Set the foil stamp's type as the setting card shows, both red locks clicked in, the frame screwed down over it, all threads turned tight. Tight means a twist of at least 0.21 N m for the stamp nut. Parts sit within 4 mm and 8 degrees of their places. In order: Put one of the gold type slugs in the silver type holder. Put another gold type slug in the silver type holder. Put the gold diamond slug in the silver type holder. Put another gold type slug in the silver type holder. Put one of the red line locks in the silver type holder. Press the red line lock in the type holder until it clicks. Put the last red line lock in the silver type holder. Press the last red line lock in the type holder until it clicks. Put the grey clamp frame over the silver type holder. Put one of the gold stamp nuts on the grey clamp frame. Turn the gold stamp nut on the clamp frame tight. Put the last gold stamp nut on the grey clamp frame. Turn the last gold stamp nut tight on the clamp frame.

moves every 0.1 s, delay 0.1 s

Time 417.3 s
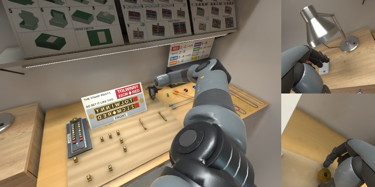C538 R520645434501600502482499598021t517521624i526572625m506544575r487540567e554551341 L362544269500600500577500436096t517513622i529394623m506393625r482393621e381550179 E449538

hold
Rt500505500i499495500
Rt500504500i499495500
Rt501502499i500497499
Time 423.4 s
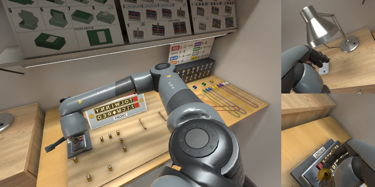C538 R422632334501600499436501577010t516529623i525565625m506545564r486543556e517555348 L362544269500600500577500436096t517513622i529394623m506393625r482393621e381550179 E449538

hold
hold
R500500500
hold
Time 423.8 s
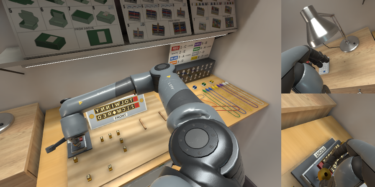C538 R422633334501600499436501577010t516529623i525565625m506545564r486543556e516556348 L362543269500600500577500436096t517513622i529394623m506393625r482393621e381550179 E449538

R500501500
R500503500
R500506500
R500507500
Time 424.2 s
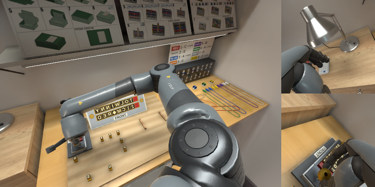C538 R422634334501600499436501577010t516529623i525565625m506545564r486543556e516556348 L362543269500600500577500436096t517513622i529394623m506393625r482393621e381550180 E449538

R500506500
R500504500
R500502500500503500500
R500501500500519500500
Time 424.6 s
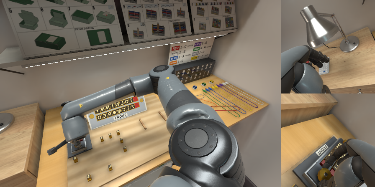C538 R422636334501600499436501577010t516528623i525565624m506545564r486543556e516558348 L362544269500600500577500436096t517513622i529394623m506393625r482393621e381550179 E449538

R500501500500536500500
R500501499500548500500
R500501499501554500500
R500501498500556499500e454507483
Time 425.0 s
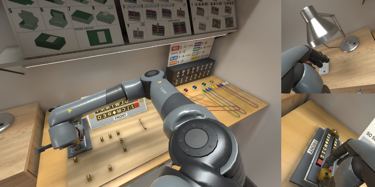C538 R422637334500600498478502598010t516528623i525565624m506545564r486543556e506563345 L362543269500600500577500436096t517513622i529394623m506393625r482393621e381550180 E449538

R500502498500556499500e452490482
R500502498500556499500e455482481
R500501499500556499500e464490481
R499500499500557500500
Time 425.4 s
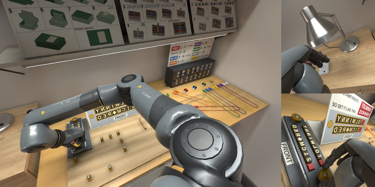C538 R422637333499600498558502581010t516529623i525565624m506545564r486543556e487561338 L362544269500600500577500436096t517513622i529394623m506393625r482393621e381550179 E449538

R498500499500556500500
R498501500500556500500
R498501500500556501500
R498500500500555501500
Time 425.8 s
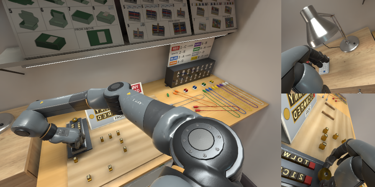C538 R421637332499600499600501509010t516529623i525565624m506545564r486543556e478566331 L362544269500600500577500436096t517513622i529394623m506393625r482393621e381550179 E449538

R498500500499555501500
R498501501499556501500
R499501501500556501500
R498501501500555501500 L500500499
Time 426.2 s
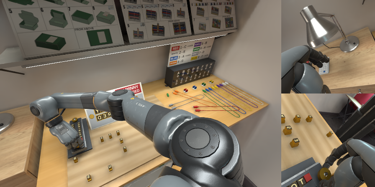C538 R421637333499600499572500431010t516529623i525565624m506545564r486543556e481572331 L362544269500600500577500436096t517513622i529394623m506393625r482393621e381550179 E449538

R498501501500555501500
R499501502500556501500
R500501502500556501500
R500501502500556501500
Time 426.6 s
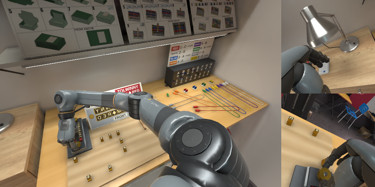C538 R420637334500600501496501400010t517529623i525565624m506545564r486543556e498579338 L362544269500600500577500436096t517513622i529394623m506393625r482393621e381550179 E449538

R500501501500555501500e555509506
R501501501500554502500
R501501501500552502500
R500501500500539501500
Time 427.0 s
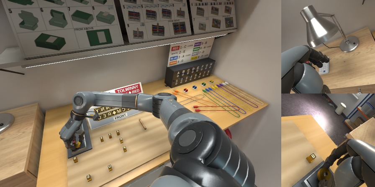C538 R420637335500600500423501436010t517528623i525565624m506545564r486543556e521582341 L362544269500600500577500436096t517513622i529394623m506393625r482393621e381550179 E449538

R500501499500523501500
R500501499500515501500
R500501499500514500500
R500501499500514500500e505502499
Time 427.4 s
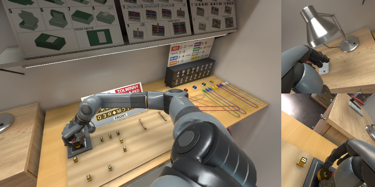C538 R421637335499600500403499474010t516528623i525565624m506545564r486543556e530579342 L362544269500600500577500436096t517513622i529394623m506393625r482393621e381550179 E449538

R500501499500514500500e505508496 L500500500
R498501496500512500500e503524489
R497500496500513500500e501555469
R498500497500518500500e495581444
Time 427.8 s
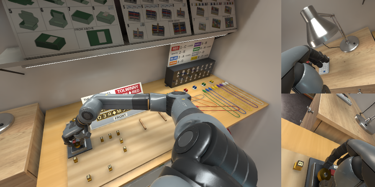C538 R421637335499600500400499495010t515527623i525564624m506545564r486543556e532583340 L362544269500600500577500436096t517513622i529394623m506393625r482393621e381550179 E449538

R499500499500522500500t507517496e485581427
R500500499501524499500e475565421 L498500497
R500500499501521499500e474543431
R500501499500512499500e484520460
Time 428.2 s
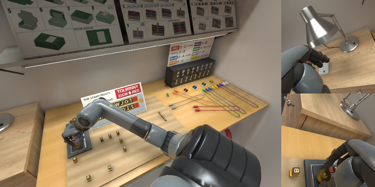C538 R421637334500600500403500524011t515526623i525563624m506545564r486543556e526615312 L362544269500600500577500436096t517513622i529394623m506393625r482393621e381550179 E449538

hold
R500500499
hold
Rt503511498i499492498
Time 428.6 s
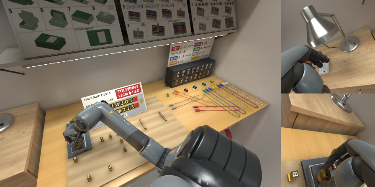C538 R422638334500600499406500535011t516527624i525563624m506545564r486543556e522620302 L362544269500600500577500436096t517513622i529394623m506393625r482393621e381550179 E449538

R499501498500498500500t501502500i500498500
R499500498500492500500t500499500i500501500 L500500500
R499499499500477500500t500499500
R499497500500463500500t500498500i500501500
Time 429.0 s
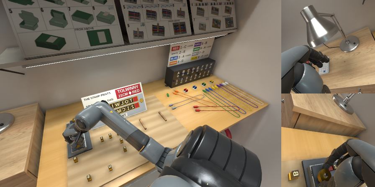C538 R422638334500600500405500530013t516525624i525565625m506545564r486543556e522620303 L362544269500600500577500436096t517513622i529394623m506393625r482393621e381550179 E449538

R498497501500452500500t500498500i500502500
R498498501500446500500t500495500i500505500m500499503r500499502
R498498500500444500500t501496499i501505500m500499507r500499505e471478527
R499498499500444500500t501498499i500504500m500498507r500499505
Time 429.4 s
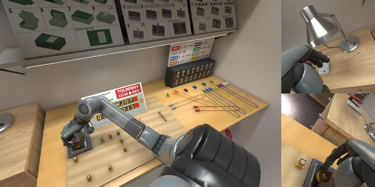C538 R421637334500600500407500464017t516522624i525567625m506545564r486543556e518613315 L362544269500600500577500436096t517513622i529394623m506393625r482393621e381550179 E449538

R499499498500444500500t501500500m500500506r500499505
R499499498500444499500i500501500m500500505r500499505
R499499497499443499500r500499505e459459521
R500499497499443499500i500501500e462451521
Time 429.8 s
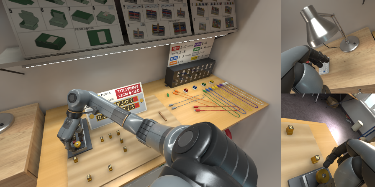C538 R420637333499600500465500407021t517520624i526571625m506544573r487541563e502601325 L362544269500600500577500436096t517513622i529394623m506393625r482393621e381550179 E449538

R501499499500444499500r500499502e464449515
R502499500500445500500e465451508
R502499500500445500500e468457501
R502499500501445500500e472458499
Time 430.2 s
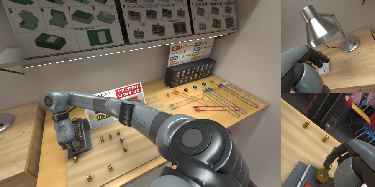C538 R420636332499600499548499412021t517520624i526572625m506544574r487540567e487580331 L362544269500600500577500436096t517513622i529394623m506393625r482393621e381550179 E449538

R502500499501445499500e478460497
R503500501500445499500e485464498
R504500500500444499500e492467501
R504500501500444499500e499471504
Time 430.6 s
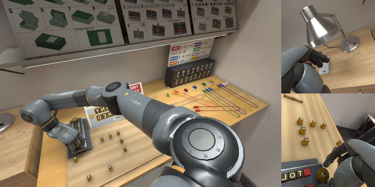C538 R421636332499600499597501477021t517520624i526572625m506544574r487540567e477563331 L362544269500600500577500436096t517513622i529394623m506393625r482393621e381550179 E449538

R503500501500445499500e504473506
R502500501500445499500
R502499502500445500500
R501499502500445500500
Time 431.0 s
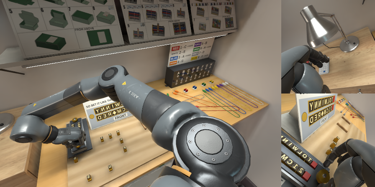C538 R422636333500600499581501558021t517520624i526572625m506544574r487540567e478550333 L362544269500600500577500436096t517513622i529394623m506393625r482393621e381550179 E449538

R501500501500445500500
R501500501500445499500e529482515
R500500502500445499500
R500501502500446500500
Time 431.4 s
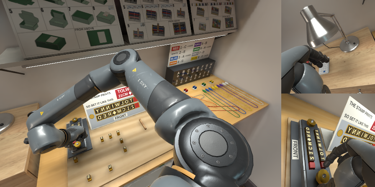C538 R422635334500600499510501599021t517520624i526572625m506544574r487540567e488541340 L362544269500600500577500436096t517513622i529394623m506393625r482393621e381550179 E449538

R500502501499450500500
R500503500499460500500
R499502500500478501500
hold
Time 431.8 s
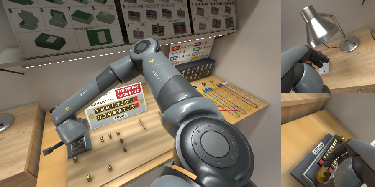C538 R422636334501600500440501580021t517520624i526572625m506544574r487540567e502535344 L362544269500600500577500436096t517513622i529394623m506393625r482393621e381550179 E449538

R499500501
R500500501
Rt500505500i500497500
Rt500506500i500496500
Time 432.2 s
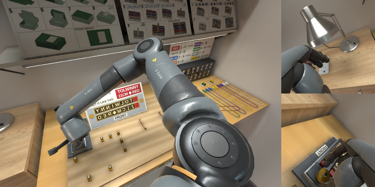C538 R422636334500600500436500577021t517520624i526572625m506544574r487540567e504535345 L362544269500600500577500436096t517513622i529394623m506393625r482393621e381550179 E449538

hold
Rt500505500i500496500
Rt500500499i500496501
Ri500496500
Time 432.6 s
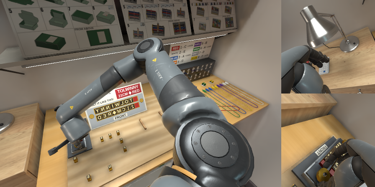C538 R422636334500600500436500577014t517525624i525568625m506544574r487540567e504535345 L362544269500600500577500436096t517513622i529394623m506393625r482393621e381550179 E449538

Rt500502500i500499500
Rt501508499i500495498m500500499r500500499
Rt501513498i499491497m500500497r500500497
Rt501515496i499489496
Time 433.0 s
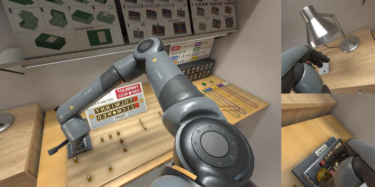C538 R422636334500600500436500577012t517526624i525566625m506544574r487540566e504535345 L362544269500600500577500436096t517513622i529394623m506393625r482393621e381550179 E449538

Rm500500497r500500497e496496498
Ri499488497m500500497r500500497e490486494
Ri499488497m500500497r500500497e485478490
R500500501m500500497r500500497e481476487
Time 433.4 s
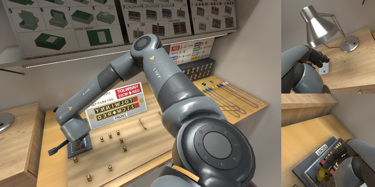C538 R422636334500600500436500577010t516527623i525565625m506544570r487540562e502532343 L362544269500600500577500436096t517513622i529394623m506393625r482393621e381550179 E449538

Re480476485
Rt503513497m500500497r500500497e480476483
R501500501e479477481
R501500501500507499500e475480478
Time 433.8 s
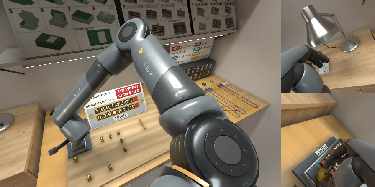C538 R422636334500600500436500577011t516527623i525565625m506544567r487540559e494522337 L362544269500600500577500436096t517513622i529394623m506393625r482393621e381550180 E449538

R501500501500525499500m500501498r500501499e473492480
R501500500500541500500
R500500499500550500500
R500500499500554500500t504514497m500501499r500501499
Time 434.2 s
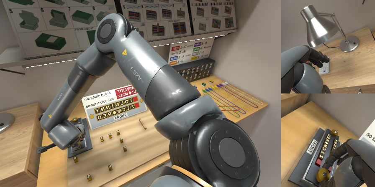C538 R422636334500600499474501597011t515527623i525564625m506545564r487541558e483519330 L362544269500600500577500436096t517513622i529394623m506393625r482393621e381550180 E449538

R500500499500556500500
R500500498500557499500
R499500498500556499500e484527494
R498500499500556500500
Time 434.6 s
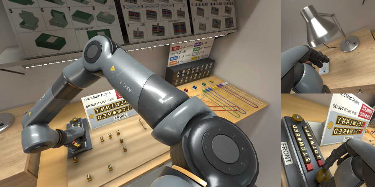C538 R422637333500600499555501583011t515527623i525563624m506545564r487542557e474529327 L362544269500600500577500436096t517513622i529394623m506393625r482393621e381550180 E449538

R498500499500556500500
R498501499500556500500
R498501500500557501500
R498500501499557501500
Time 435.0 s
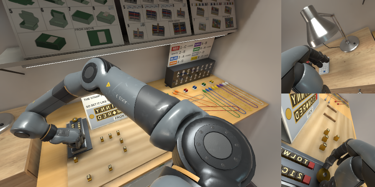C538 R421637332500600500599500514010t515528623i525565625m506545564r487542557e470542326 L362544269500600500577500436096t517513622i529394623m506393625r482393621e381550179 E449538

R499501501499556501500
R499501502499556500500
R499501502499556500500t506513497i499488496r500501500e522511518
R500501502500557501500
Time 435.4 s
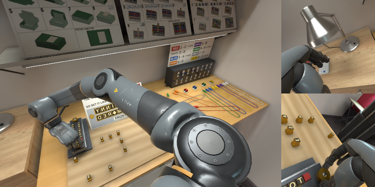C538 R420637332499600500576500435010t515528623i525565625m506545564r487542557e474552330 L362544269500600500577500436096t517513622i529394623m506393625r482393621e381550179 E449538

R501501502500557501500
R501501503499556501500
R501501503499556501500
R502501502499557501500
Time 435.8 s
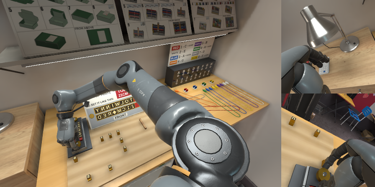C538 R419636334500600501501501400011t516528624i525565625m506545564r486543557e489551340 L362543269500600500577500436096t517513622i529394623m506393625r482393621e381549180 E449538

R503501502499557501500e550485516 Le500500499
R503501501499556501500
R503501501499556501500
R503500500500555501500
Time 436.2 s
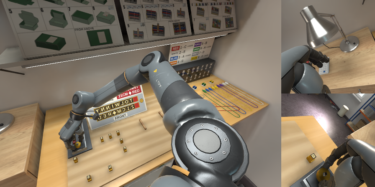C538 R420637335500600501426501433011t516528624i525565624m506545564r486543557e508546347 L362544269500600500577500436096t517513622i529394623m506393625r482393621e381550179 E449538

R502500498500552501500
R501500497500548501500
R501499498500538501500e470454482
R500498499500528501500e479473486 L498500498
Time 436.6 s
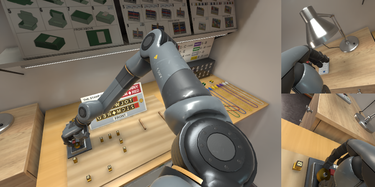C538 R420636335499600501400499501011t516527624i525564624m506545564r486543557e509529344 L362544269500600500577500436096t517513622i529394623m506393625r482393621e381550179 E449538

R501499499501523500500e488487492
R501500500502521500500e491493495
R501500500501513500500
hold
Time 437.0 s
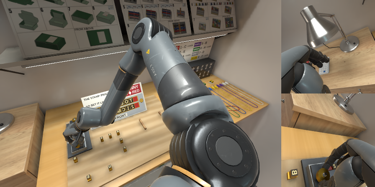C538 R421636336500600502406499534011t517527624i525564624m506545564r486543557e503521340 L361544269500600500577500436096t517513622i529394623m506393625r482393621e381550180 E449538

R500500499501501500500
R501500499
L501500500
Rt503511497i499492497
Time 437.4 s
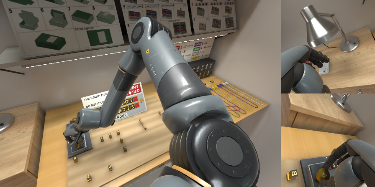C538 R421636336500600502407499536011t517527624i525564624m506545564r486543557e502521340 L362544269500600500577500436096t517513622i529394623m506393625r482393621e381550179 E449538

R500500500500498500500t501503499i500497499
R500499500499494500500t500499500i500500499e507505504 L500500500
R498498499499481500500t500498500i500501500
R497498498500466500500t500498500i500501500
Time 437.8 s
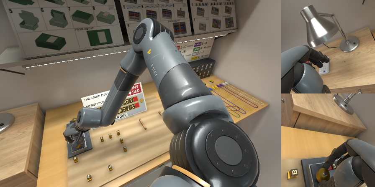C538 R421636336500600502404499528013t517526624i525566624m506545564r486543557e504522341 L362544269500600500577500436096t517513622i529394623m506393625r482393621e381550180 E449538

R498498500500454500500t500498500i500502501
R499498501500447500500t500495500i500505501m500499502r500499502
R500499502500444500500m500499505r500499505
R499500500499444499500t500497500i500504500m500500506r500499505
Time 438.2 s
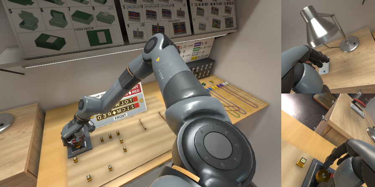C538 R420636335499600502409500459019t517521624i526569625m506545565r487542558e511532345 L362544269500600500577500436096t517513622i529394623m506393625r482393621e381550179 E449538

R498500498499444499500t500500499m500500506r500499506
R498499497500444500500t500501500m500500505r500499505e457516490
R499499497500444500500t500501500m500499505r500499504
R500499497500443499500
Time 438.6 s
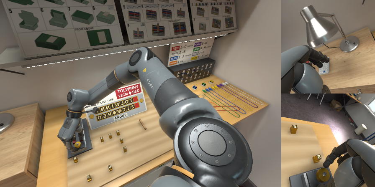C538 R420636335498600502470501405021t517520624i526572625m506544572r487541565e499542344 L362544269500600500577500436096t517513622i529394623m506393625r482393621e381550179 E449538

R500500497500443499500r500500501
R500500497500444499500
R501499498501444499500
R501499498501444499500e467497473
